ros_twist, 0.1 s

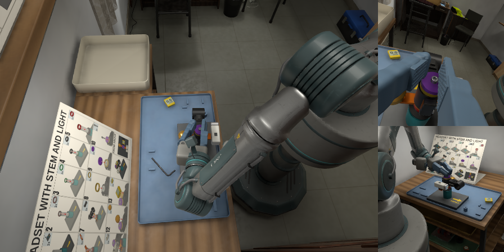R 480 217 171, 9 -96 -26, -99 -11 6, 17. Camera 464 571 801, 8 -48 -88, -98 -22 3

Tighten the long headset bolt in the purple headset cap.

twist: {linear: {x: -0.008, y: -0.010, z: 0.036}, angular: {x: 0.03, y: 0.00, z: 0.01}}
gripper: {position: 0.016}
